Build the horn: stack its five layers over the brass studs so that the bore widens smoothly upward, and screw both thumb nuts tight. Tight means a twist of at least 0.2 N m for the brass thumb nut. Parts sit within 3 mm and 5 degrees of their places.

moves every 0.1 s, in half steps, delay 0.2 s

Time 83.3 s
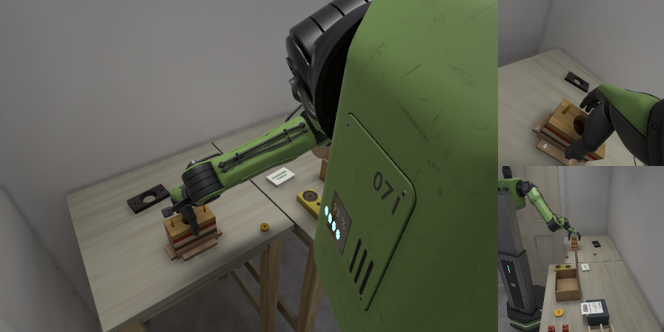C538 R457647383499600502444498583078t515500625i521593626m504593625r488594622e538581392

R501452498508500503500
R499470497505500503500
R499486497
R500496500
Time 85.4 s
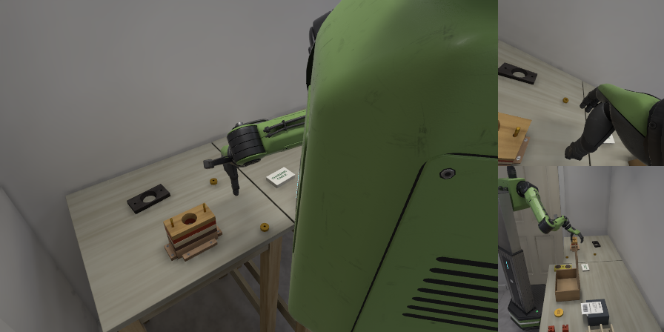C538 R485636407499600508475492596078t515500625i521593626m504593625r488594622e564576395

hold
R490488515504498501500i500501500m500501500r500501500
R477474531510498499500
R462462549516498498500m500501500
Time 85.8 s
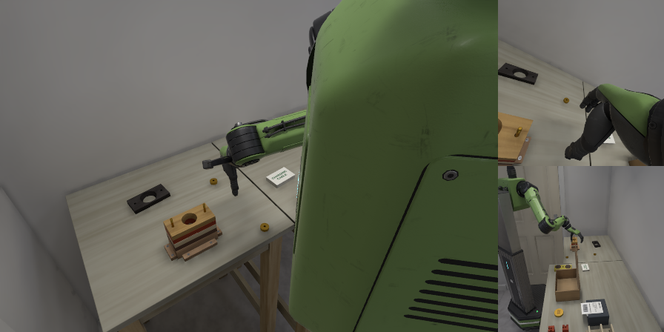C538 R484636408499600509474491596078t515500625i521593626m504593625r488594622e563575396

R454452563520498499500
R448446568521498497500
R449444569519498496500
R449444569517498497500
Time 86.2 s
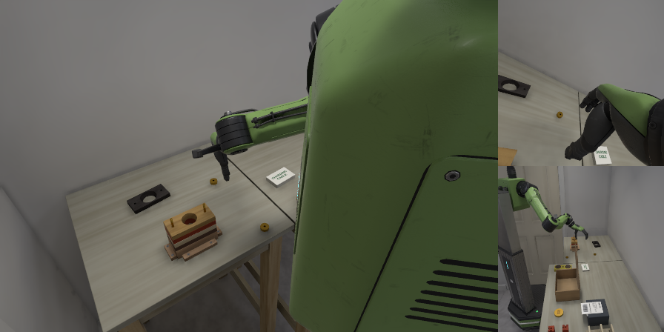C538 R476627420500598521472480594079t515500625i521594626m504594625r488594622e554574400

R449442569517498497500
R449442569514498497500
R449446569511498498500
R445450569508498496500
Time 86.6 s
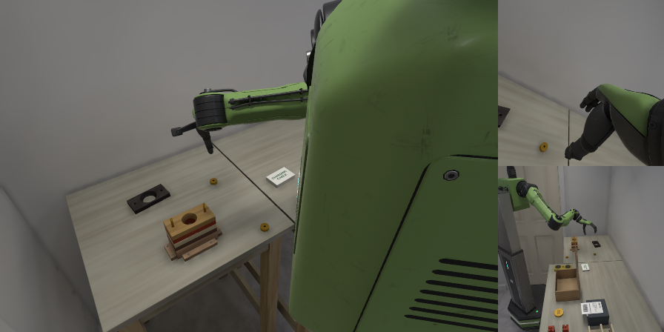C538 R464614436502595532470470591079t515500625i521594626m504594625r488594622e544573403

R438462565503496495500
R428496543493492496500
R424532517485488497500
R431558492484484499500
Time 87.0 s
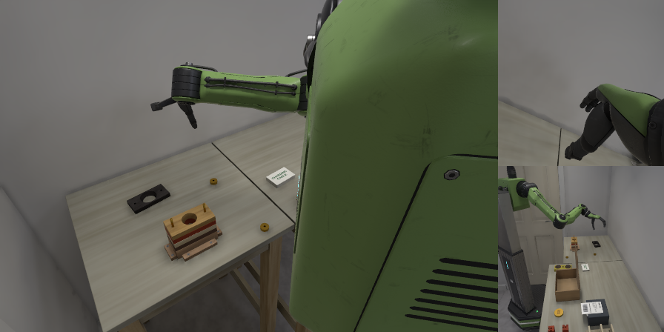C538 R451606450505594535467468589079t515500625i521594626m504594625r488594622e528578402

R440574475484482499500
R448582466486482500500
R453584462486484500500
R456584459486486500500
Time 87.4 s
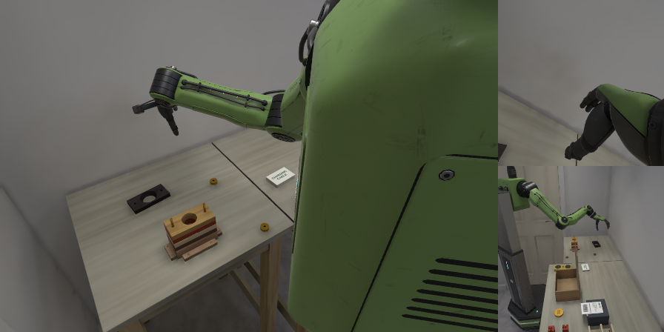C538 R436619448504597523456481588079t515500625i521594626m504594625r488594622e516586393

R455584456487486501500
R455582456487486501500
R458584455487486501500
R459582454487486501500
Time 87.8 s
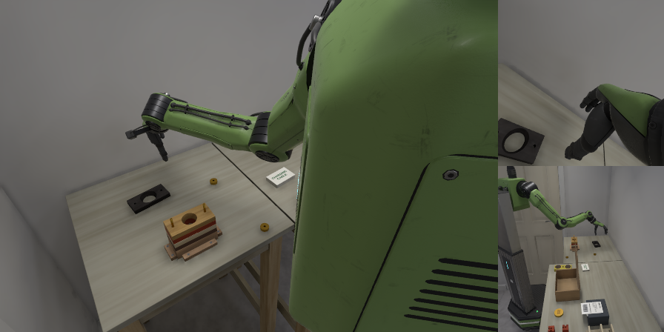C538 R426638439502599513446490584079t515500625i521594626m504594625r488594622e507592384

R462578453490488501500
R469562460492490502500
R478544471494492501500
R491522484
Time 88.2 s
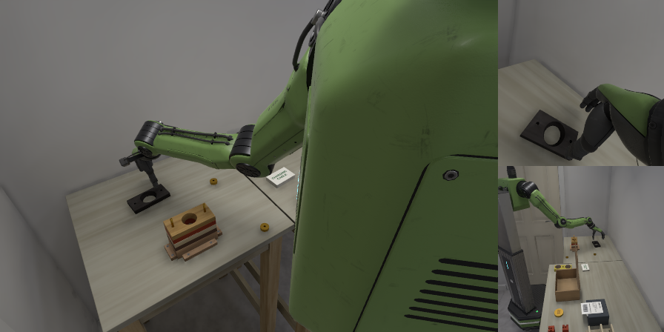C538 R417655428501600504438498579079t515500625i521594626m504594625r488594622e497593376

R499506494
R500500500500500500500
hold
hold
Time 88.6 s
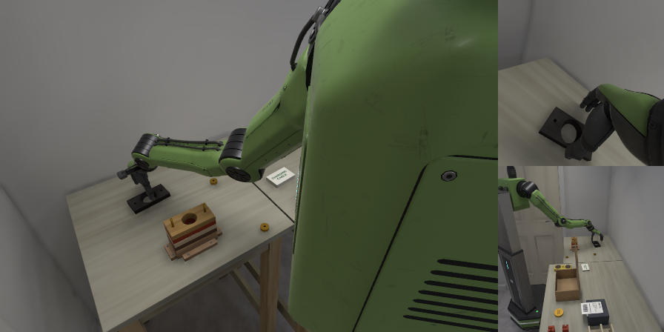C538 R415660426500600502436499577079t515500625i521594626m504594625r488594622e496593375

R500510500t500503500i500497500m500497500r500497500
R500522500t500506500m500498500
R500532500497498501500t500502500m500497500r500498500
R501536498t500506500i500496500m500497500
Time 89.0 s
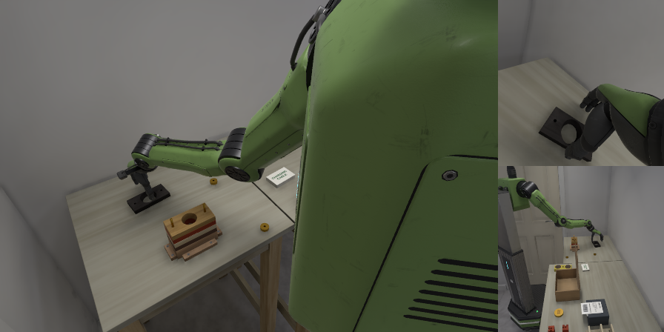C538 R415661426500600502436499577076t515501625i521593626m504592625r488593622e494592375

R500530500t500499500i500499500m500499500
R500522500
R500514500499500502500
R500510500
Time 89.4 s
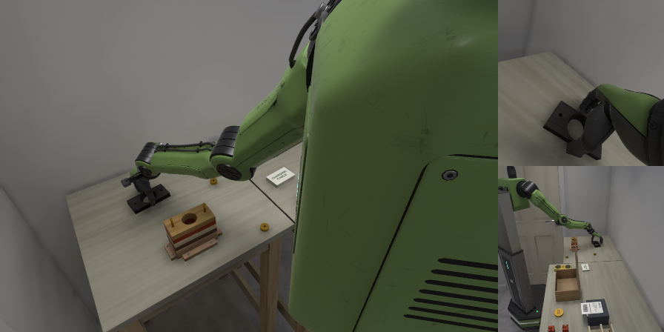C538 R415668426500600500435500576070t515505625i521590626m504590625r488592622e490590374

hold
hold
hold
Rt500507500i500492500m500492500r500493500
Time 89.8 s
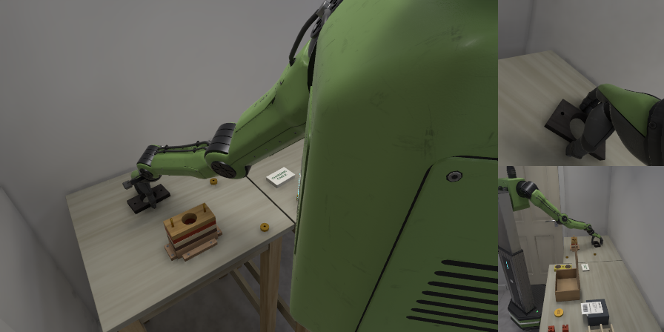C538 R415669426499600500435499576072t515503625i521590626m504590625r488592622e489589374

Rt500511500i500489500m500488500r500489500
Rt500511500i500489500r500489500
Rt500510500i500495500m500495500r500495500
Rt500504500m501500500r500494500
Rt501514499i500493499m500497499
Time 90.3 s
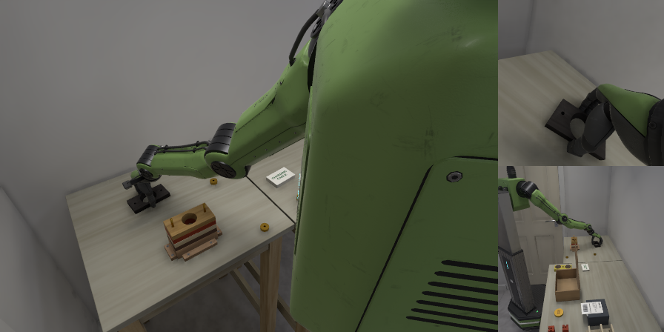C538 R415669425499600500435500576057t515508625i521580626m504580625r488581622e489589374

Rt501524497i500488498m500494499r500497499
Rt502527497i500487498m500493499r500496499
Rt501528496i500485498m500491499
Ri500484498
hold
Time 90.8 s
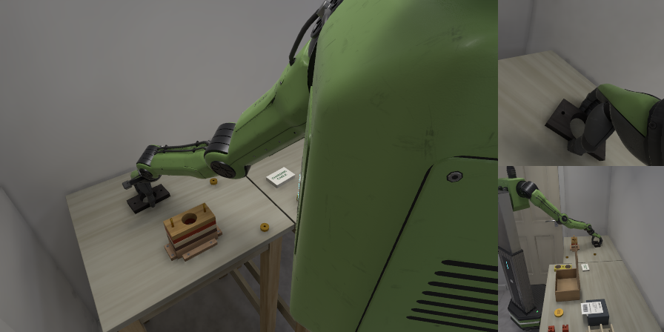C538 R415669425499600500435500576054t515509625i521578625m504579625r488579622e489589374

hold
R503498502501500498500
R504486505
R506466509503502499500
R512450515504506501500
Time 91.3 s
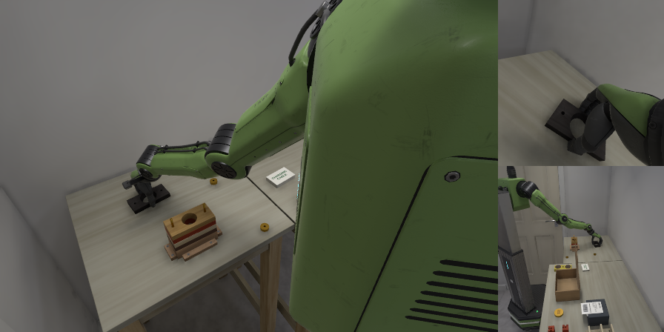C538 R415668426500600500435500576054t515509625i521578626m504579625r488579622e490590374

R523432527507508500500
R533420541508512498500
R537418549510514499500
R539420550512514501500
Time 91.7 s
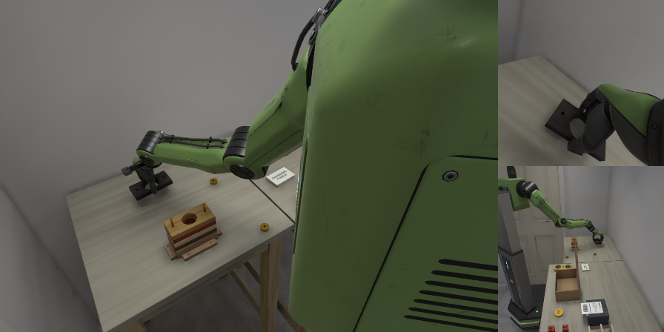C538 R420654432501600506440496580054t515509625i521578626m504579625r488579622e500593379

R543420548513514499500
R545418544513514499500
R546416543513516499500
R548418544513516499500
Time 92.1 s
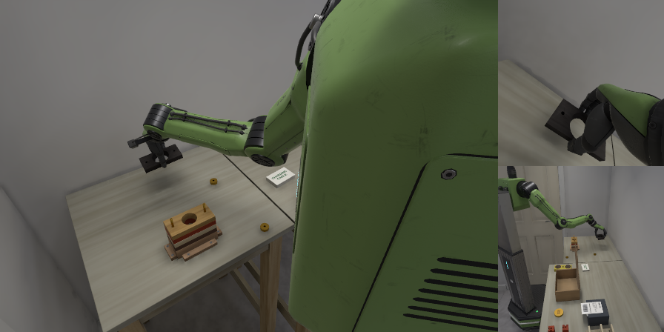C538 R429636443502599515449488585054t515509625i521578626m504579625r488579622e511590387

R549418542514516500500
R554420538516516498500
R562424529517518499500
R570434518516518501500
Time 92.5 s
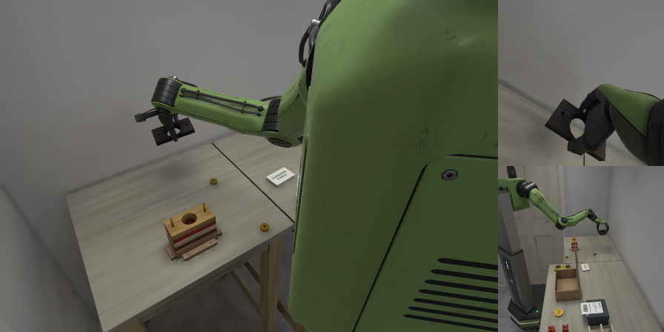C538 R441618452505597526460478589054t515509625i521578626m504579625r488579622e520583396

R578462491515514503500
R582496463511510505500
R574526443504506505500
R563546434495504504500
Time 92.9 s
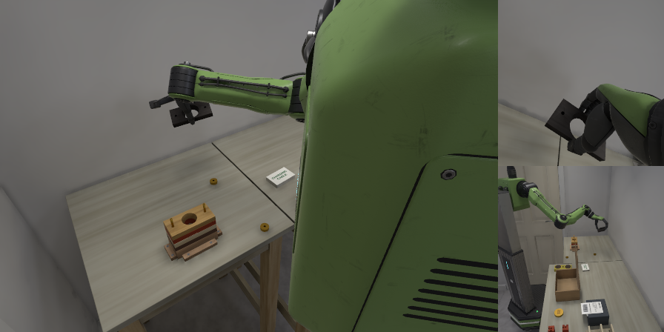C538 R457610451505593536471467590054t515509625i521578626m504579625r488579622e537574404

R558556430491502503500
R556558429488502504500
R556558429486502503500
R556558429483502503500
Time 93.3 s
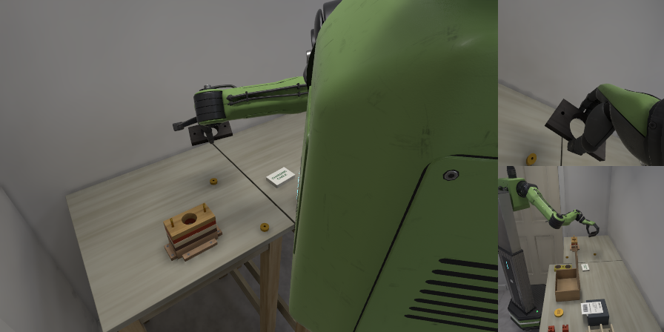C538 R471620436502595532474470592054t515509625i521578626m504579625r488579622e550570404

R558556430481500504500
R559556429481500504500
R561552430479502503500
R560550432479502503500
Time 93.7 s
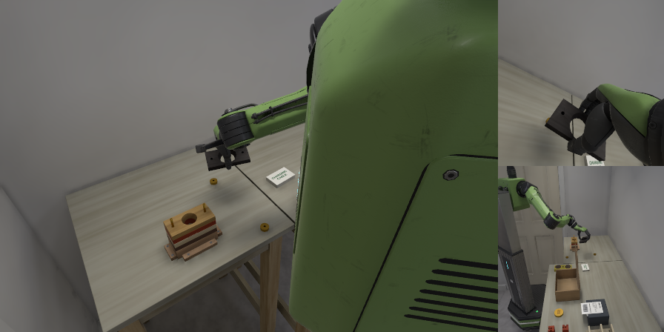C538 R483632421499598519475481595054t515509625i521578626m504579625r488579622e560567402

R549540444482502502500
R538528458486500500500
R521516476493500500500t500528495i500485497
R506506492497500501500
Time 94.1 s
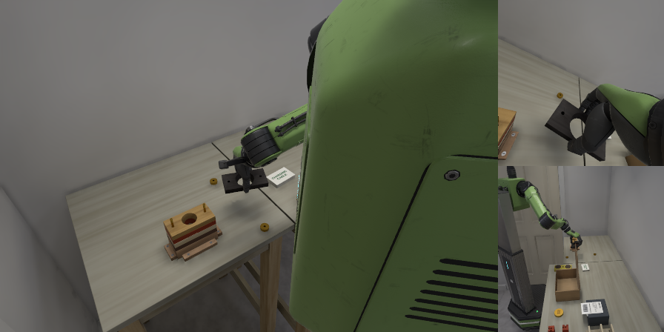C538 R494640409498600506476493597054t515509625i521578626m504579625r488579622e568565400

hold
hold
Rt500526496i500487498
R501490498t500525497r500497500e501490498
R501474498t499524497m501493498e500474500
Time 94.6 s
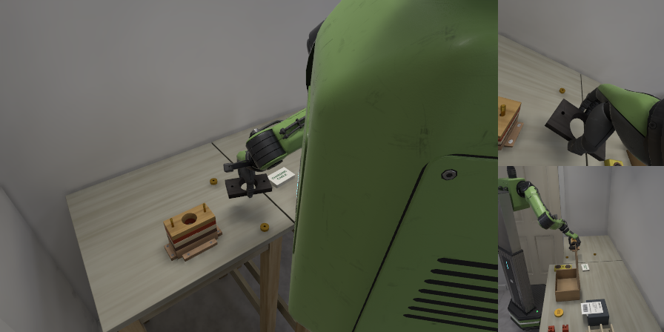C538 R495641408497600505476495597054t515509624i521578625m504579625r488579622e568565400

R500460500t499523497i500488498e499460502
R500458500e500460500
R500466500t500523497e502468497
R500482500t501524497e502484497
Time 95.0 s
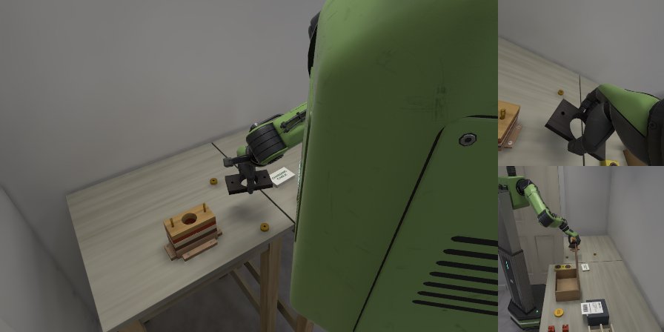C538 R495634408497600505476495597054t514509624i521578625m504579625r488579622e568557400

R500496500
hold
hold
hold
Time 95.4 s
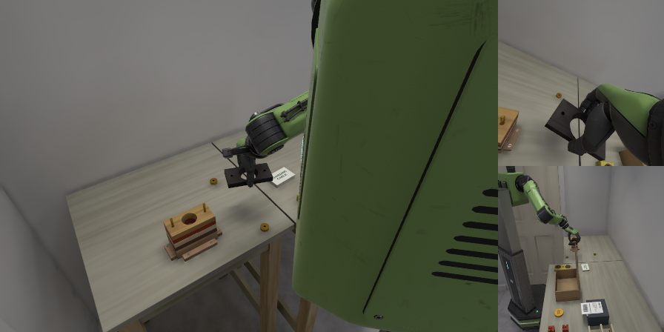C538 R495631408497600505476495597054t515509624i521578625m504579625r488579622e568555400

B500500502
B500500513
B500500529
R497500498 B500500545
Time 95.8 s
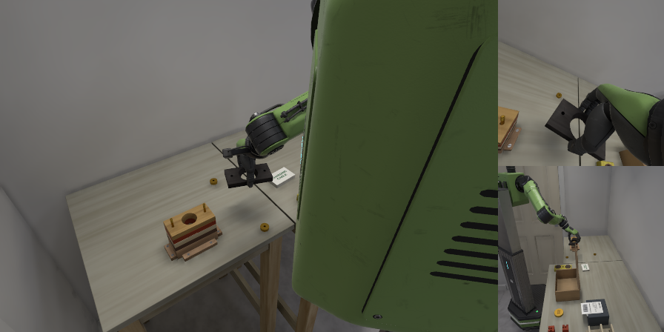C538 R494631407497600505476495597054t515509624i521578625m504579625r488579622e567555400

B500500557
R497500498 B500500565
B500500567
B500500564
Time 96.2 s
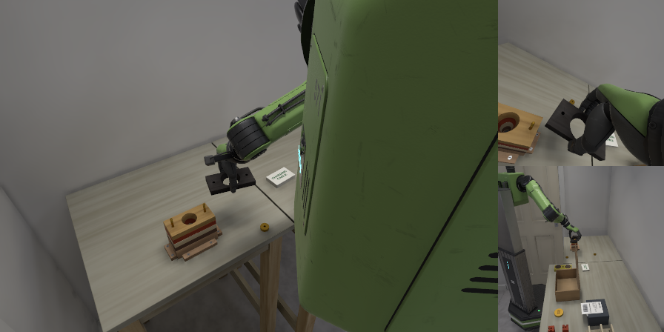C538 R477631399497600504462495592054t515509624i521578625m504579625r488579622e548555403

R501498498 B500500556
B500500544
B500500530
R502500501 B500500513
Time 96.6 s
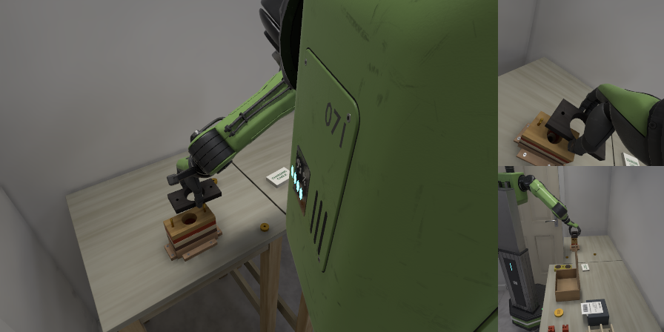C538 R458631386496600504445495584054t515509624i521578625m504579625r488579622e528556402

R503500502
hold
hold
hold
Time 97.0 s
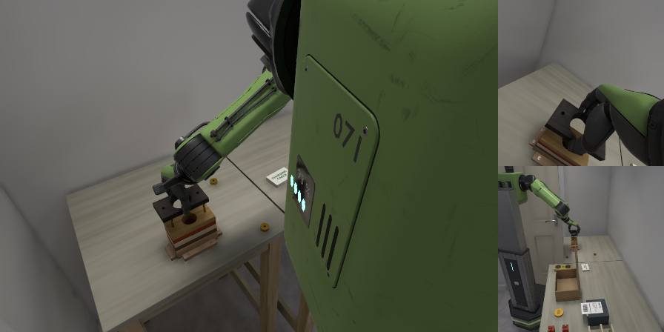C538 R454631383496600503442495581054t515509624i521578625m504579625r488579622e526555402

hold
R503512502498502499500
R508524506497502498500t502524497i499488498m499492498r501496499
R511522505497502498500
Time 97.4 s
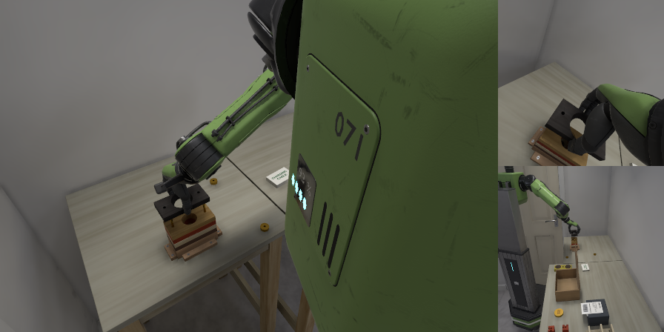C538 R455632383496600503442495582054t515509624i521578625m504579625r488579622e526556402

R508516503
R504508501498502499500
hold
hold
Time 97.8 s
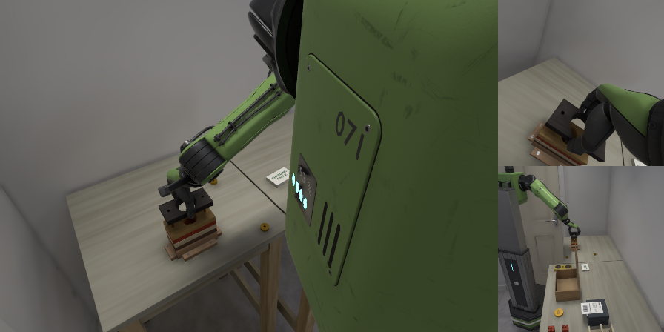C538 R457636384498600501444498583054t516509624i520578625m503578625r488578621e528558401

R500500500t500525497m501493499r500498500
hold
R498506499500498500500
R497510501498496499500
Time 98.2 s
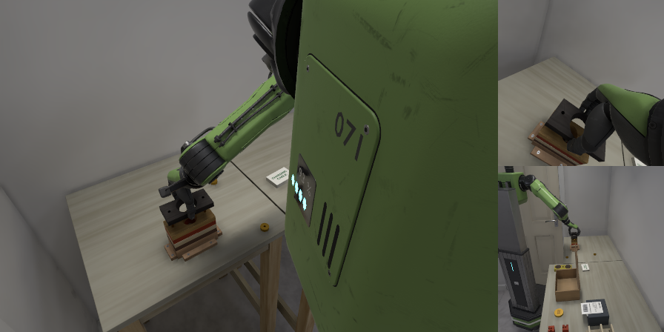C538 R457636384498600501444498583054t516509624i520579625m504579625r488578622e528558401

R500510500
R500508500498498499500
R500506500t499524496i500487498
R500506500
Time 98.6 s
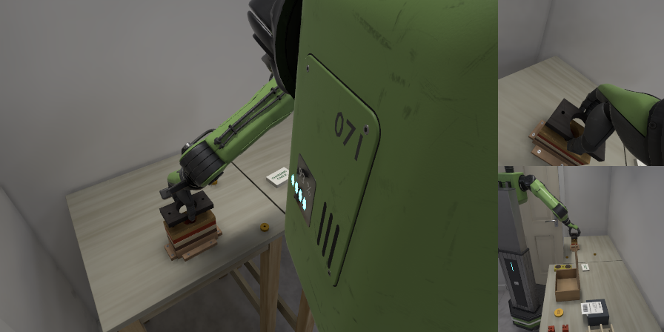C538 R456639384498600500442499581054t516509624i520579625m504579625r488579622e529559400

R500506500
R500506500
R500504500500500500500
hold
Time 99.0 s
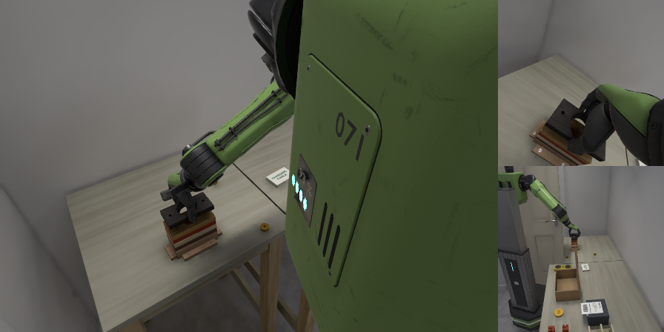C538 R456640384499600500442500581054t516509624i520579625m504579625r488579622e530560399

hold
R498500499t498524497
R498508499e500510500
R500522500e500524500
R500530500e499530502
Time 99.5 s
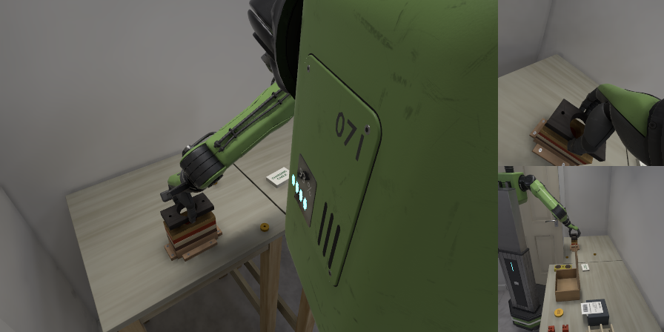C538 R456641384499600499442500582054t515509624i520579625m504579625r488579622e530561399

R500526500e500524500
R500512500
hold
hold
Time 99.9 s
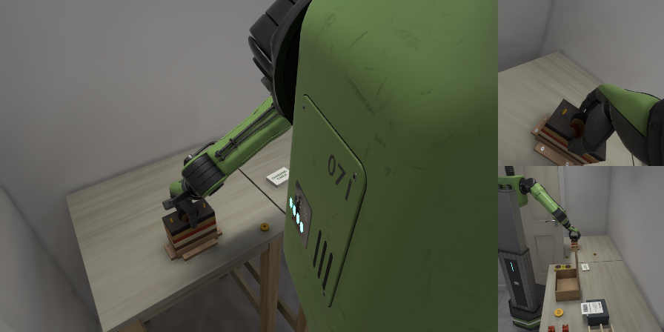C538 R456646384499600499442500582054t515509624i520578625m504579625r488579622e530566399

hold
Rt499517499i500491499m500495499r500498500
Rt500505500i500497500m500498500r500499500
Rt500499500i500501500m500501500r500501500
Rt500498500i500502500m500503500r500503500
Rt500497500i500504500m500504500r500504500
Rt500497500i500505500m500505500r500506500
Rt500491500i500512500m500512500r500513500
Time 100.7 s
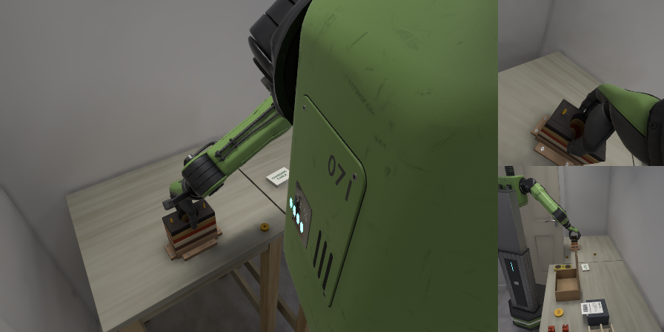C538 R456646384499600499442500582059t515506624i520580625m504581625r488581622e530566399

Rt500495500
hold
Rt500501500
R500498500i501501500
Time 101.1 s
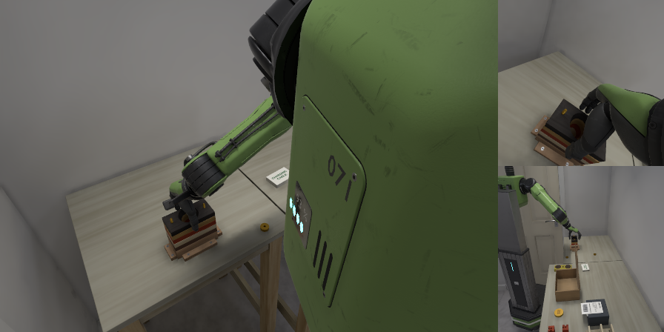C538 R456646384499600499442500581078t515499624i520592625m504592625r488593622e530566399

R501490498
R501480498502500501500
R500466500505500503500
R500458500504500505500
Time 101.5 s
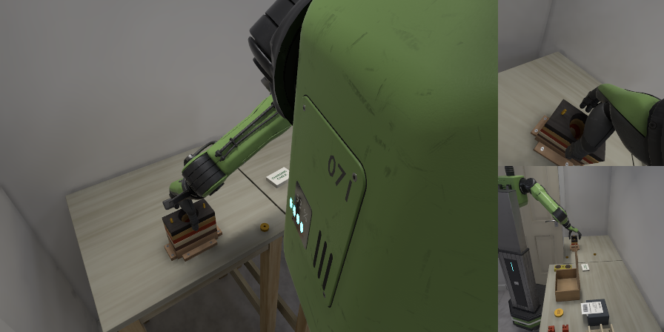C538 R456644384498600500442499581078t515500624i521593625m504593625r488594622e529564400

R501464498504498505500
R501476498
R501488498
R501496498499500502500
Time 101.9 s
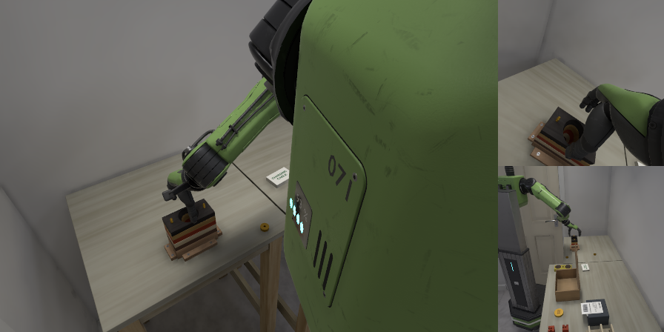C538 R456637384495600503441495581078t515500624i521593625m504593625r488594622e523554406

hold
hold
hold
Rt500499500i500502500m501501500r500498500
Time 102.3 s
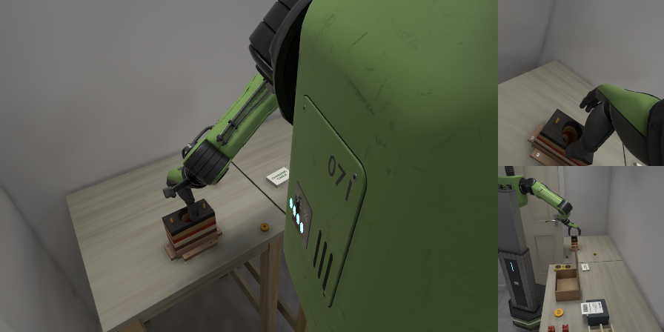C538 R456636384494600502441495581078t515500624i521593625m504593625r488594622e523553406

Rt500495500i501506500m501505500r500478496
Rt500491499i502507500m502509500r500458480
Rt500490499i502507500m502511500r502453457
Rt500493499r502471455
Ri501504499m501504500r502490468
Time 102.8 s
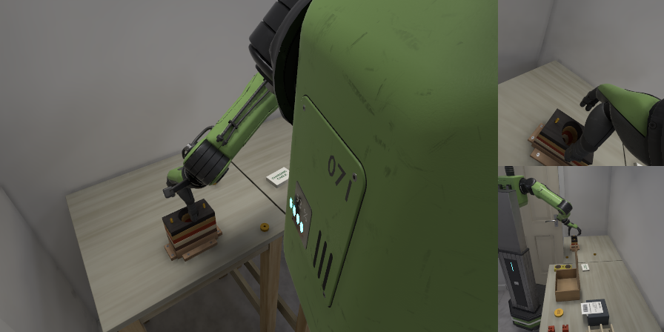C538 R456636384494600502441495581092t515493624i523600625m505600625r488559609e523553406

hold
Rm500501500r500500494
R504498501500502500500t500504501i500495500m500495500
R515496503501508498500t500511501i500488500m500488500
